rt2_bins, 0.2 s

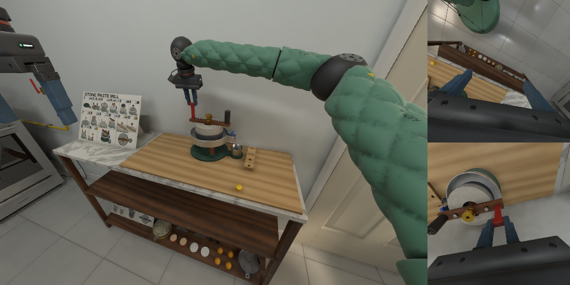R 816 153 265, 21 -6 -98, 26 97 -1, 23. L 376 347 354, 0 0 -100, 0 100 0, 110. Camera 150 11 447, 86 5 -51, 6 -100 0

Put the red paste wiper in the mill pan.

0 128 128 114 128 128 128 255 128 128 128 128 128 128 0
